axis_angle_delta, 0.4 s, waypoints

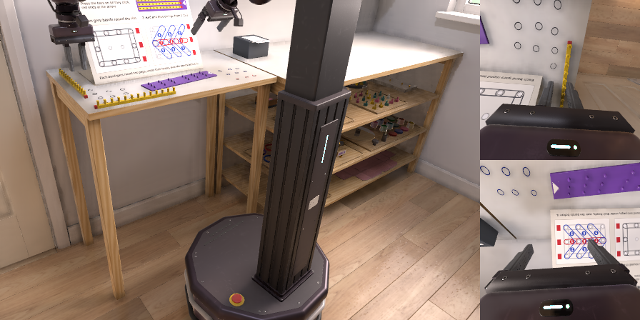R 439 -122 959, 67 -1 -74, 1 100 0, 110. L 537 314 872, -1 0 -100, 11 99 0, 26. Base. Camera -566 759 1216, 58 -64 -51, -71 -70 7

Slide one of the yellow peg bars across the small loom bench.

left position: 1.6 1.5 -1.0; rotation: 0.35 -0.94 0.04 0.4
base: 0.0 0.0 0.0
